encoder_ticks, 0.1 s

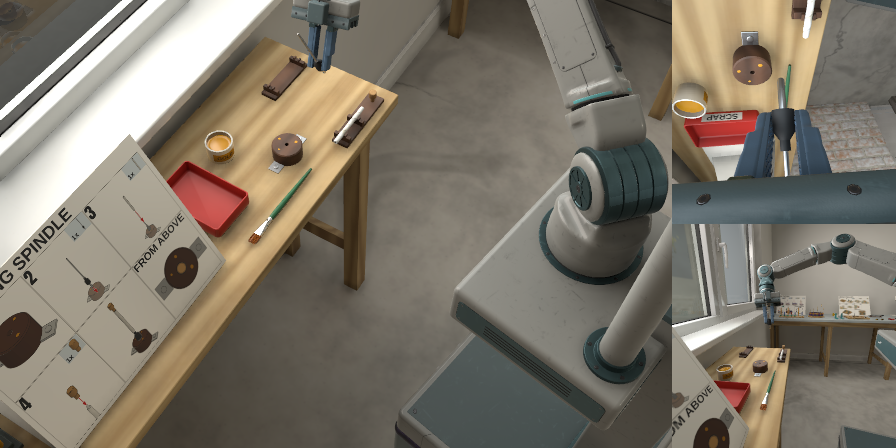R joints 33 58 51 74 -14 74 -97, 629 29 186, -23 45 -87, -94 -32 8, 17. Torso joints 516. Base. Camera -137 807 1276, 38 -41 -83, -74 -68 -1
2428,2711,2626,2892,1887,2894,939,17,516,0,0,2048

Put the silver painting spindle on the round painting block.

2445,2776,2644,2908,1929,2818,928,0,516,0,0,2048
